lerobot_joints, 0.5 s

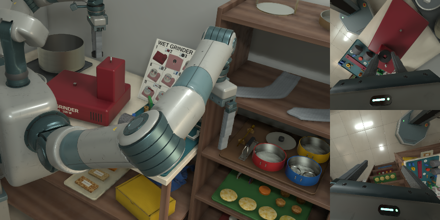R joints -2 121 29 108 -51 102 -149, 400 -451 386, 0 0 -100, 0 100 0, 128. L joints 123 55 -93 115 -62 103 -132, 477 298 303, 1 -1 -100, 26 97 0, 47. Torso joints 625. Base. Camera -260 -1080 1012, 54 66 -53, 80 -60 7
{"right_j1.pos": -1.6, "right_j2.pos": 121.4, "right_j3.pos": 29.0, "right_j4.pos": 108.1, "right_j5.pos": -50.9, "right_j6.pos": 101.9, "right_j7.pos": -148.9, "right_grip.pos": 100, "left_j1.pos": 123.2, "left_j2.pos": 55.5, "left_j3.pos": -92.8, "left_j4.pos": 115.0, "left_j5.pos": -62.4, "left_j6.pos": 103.3, "left_j7.pos": -132.4, "left_grip.pos": 36, "t1.pos": 625.2, "forward.pos": 0.0, "left.pos": 0.0, "turn_left.pos": 0.0}

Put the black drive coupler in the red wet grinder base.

{"right_j1.pos": -1.7, "right_j2.pos": 121.5, "right_j3.pos": 29.0, "right_j4.pos": 108.0, "right_j5.pos": -51.0, "right_j6.pos": 101.9, "right_j7.pos": -148.9, "right_grip.pos": 100, "left_j1.pos": 118.4, "left_j2.pos": 71.5, "left_j3.pos": -97.7, "left_j4.pos": 124.1, "left_j5.pos": -71.8, "left_j6.pos": 100.5, "left_j7.pos": -131.2, "left_grip.pos": 25, "t1.pos": 624.4, "forward.pos": 0.0, "left.pos": 0.0, "turn_left.pos": 0.0}
